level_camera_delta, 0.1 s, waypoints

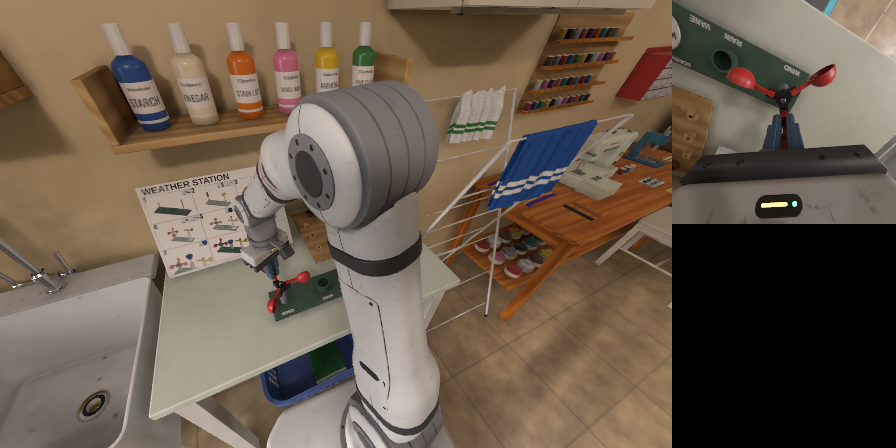R -173 531 418, -1 100 1, -58 1 -81, 7. Base. Camera 660, 0 65 76, 100 0 0

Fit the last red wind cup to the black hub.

R500509500500501500493 B500500499
